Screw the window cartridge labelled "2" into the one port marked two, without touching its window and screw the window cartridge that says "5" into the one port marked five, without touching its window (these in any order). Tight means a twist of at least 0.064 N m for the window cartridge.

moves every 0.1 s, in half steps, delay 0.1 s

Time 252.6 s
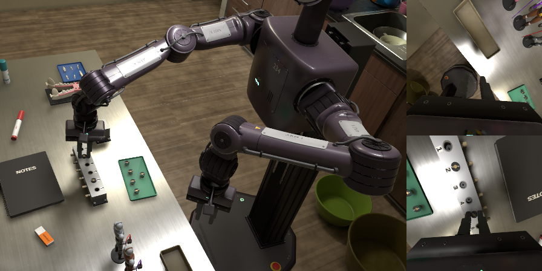C543 R441742467493600495401493489015e506658514 L534717400500600500404500527025e602629377

R503498503492610496500e506506494
R503498503492610496500e505504496
R504498505490612495500e499504498
R504498507490612495500e501508497
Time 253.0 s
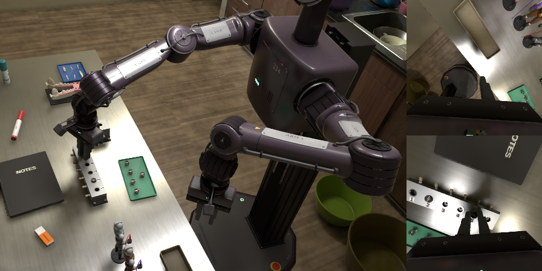C543 R441742466493600495434499575015e506658514 L534717399500600500404500526025e602629377

R506500506492602494500e504506494
R506500506494582496500e506506492
R506500506497556497500e506504494
R506498504497526499500e503504495
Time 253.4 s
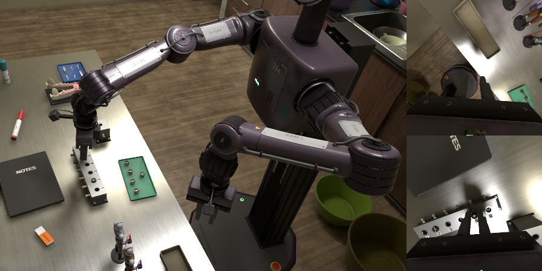C543 R441742466493600495487504599015e506658514 L534717400500600500404500527025e602629377

hold
hold
hold
R506498504498500501511
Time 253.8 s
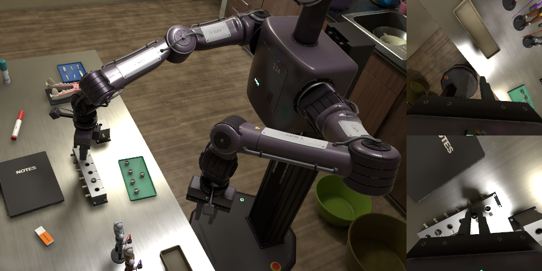C543 R441742466493600495493504600014e506658514 L534717400500600500404500527025e602629377

hold
hold
hold
hold
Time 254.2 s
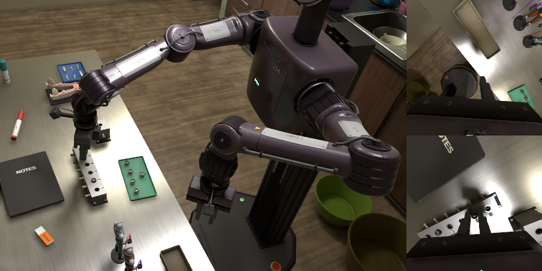C543 R441742466493600495493504600024e505658515 L534717400500600500404500527025e602629377

hold
R506492506500500500500
R506478506
R520466515501500497500
R542454530503500495500
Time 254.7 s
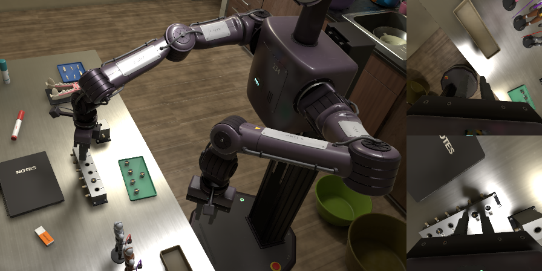C543 R442739466493600495493504600026e504655518 L534717400500600500404500527025e602629377

R556446542504500492500e468448580
R559446544504500492500e482444565
R555456538506500494500e494448546
R541470528504500494500e500462525
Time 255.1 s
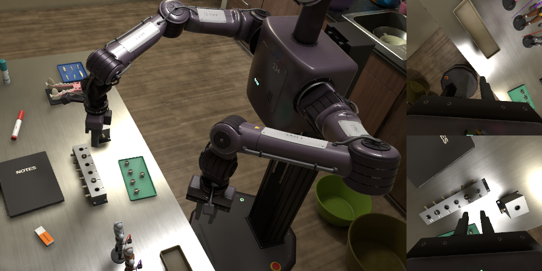C543 R451729473497600497493503600026e499645533 L534717400500600500404500527025e602629377

R527482518503500495500e503476508
R512492511
hold
hold
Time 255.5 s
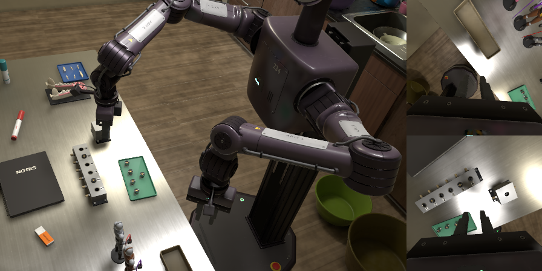C543 R457725477499600500493500600026e499639538 L534717399500600500404500526025e602629377

hold
hold
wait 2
R501500502
hold
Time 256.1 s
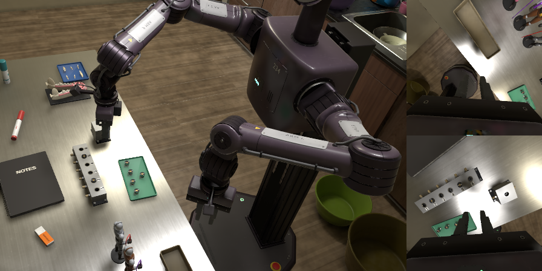C543 R457725477500600500493500600026e499639537 L534717400500600500404500527025e602629377

hold
hold
hold
hold
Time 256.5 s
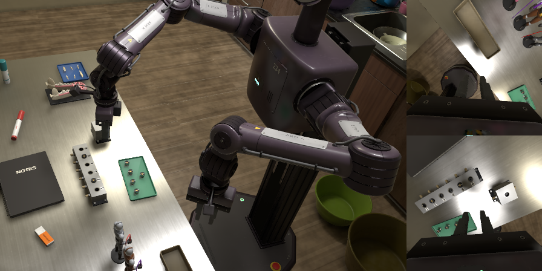C543 R457725477500600500493500600026e499639537 L534717400500600500404500527025e602629377

hold
hold
hold
hold
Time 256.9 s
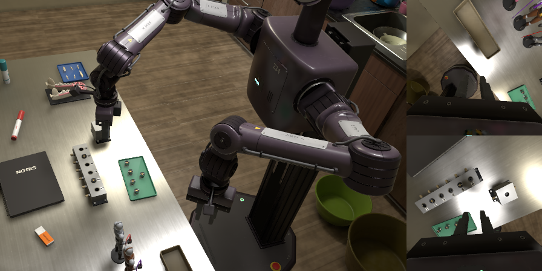C543 R457725477500600500493500600026e499639537 L534717400500600500404500527025e602629377

done
